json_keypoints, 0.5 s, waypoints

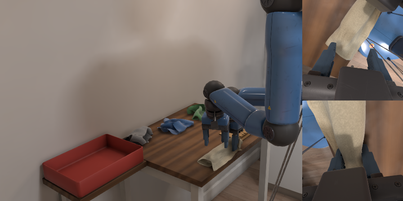R 388 -42 16, 0 0 -100, 100 3 0, 36. L 367 86 89, 4 -14 -99, -92 -38 1, 65. Base. Camera -336 1121 702, 67 -66 -33, -71 -70 -5
{"right": {"points": [387.4, -42.2, 136.3, 359.6, -42.9, 16.3, 415.5, -40.9, 16.4]}, "left": {"points": [361.8, 103.3, 207.3, 327.9, 70.0, 89.2, 406.3, 102.6, 88.0]}, "base": [0.0, 0.0, 0.000]}

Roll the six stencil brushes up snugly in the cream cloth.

{"right": {"points": [387.4, -42.3, 136.0, 360.2, -42.9, 16.0, 414.9, -41.0, 16.1]}, "left": {"points": [380.1, 87.0, 206.9, 336.1, 58.0, 89.7, 427.7, 66.1, 89.4]}, "base": [0.1, 0.0, 0.000]}
